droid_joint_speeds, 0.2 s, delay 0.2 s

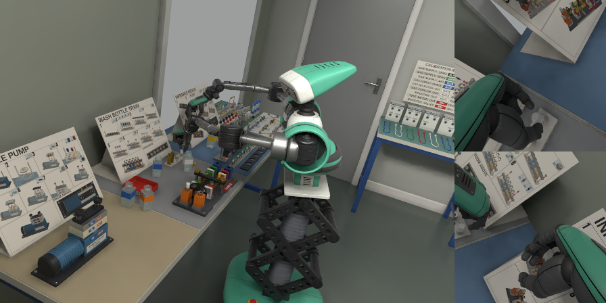R joints 106 72 -97 97 86 -54 10, 577 -335 163, 0 -1 -100, 96 29 0, 17, tips 15 31 124, 24 62 125, 6 63 126, -10 40 66, -21 39 60. L joints 93 -6 -102 53 80 -42 20, 588 -187 52, 0 0 -100, -70 72 0, 13, tips 16 -27 124, 15 -67 125, 6 -43 74, -10 -40 66, -22 -39 59. Torso joints 227. Base. Camera 255 1543 882, 5 -91 -42, -98 -14 17

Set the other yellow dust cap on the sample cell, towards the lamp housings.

[0.00, -0.01, 0.00, -0.01, 0.01, 0.00, -0.01, 0.83, 0.000, 0.000, 0.000, 0.000, 0.000, 0.000, 0.000, 0.000, 0.000, 0.000, 0.000, 0.000, 0.000, 0.000, 0.000, -0.02, -0.02, 0.02, -0.02, -0.03, -0.02, -0.01, 0.86, 0.000, 0.000, 0.000, 0.000, 0.000, 0.000, 0.000, 0.000, 0.000, 0.000, 0.000, 0.000, 0.000, 0.000, 0.000, -0.002, 0.000, 0.000, 0.00]
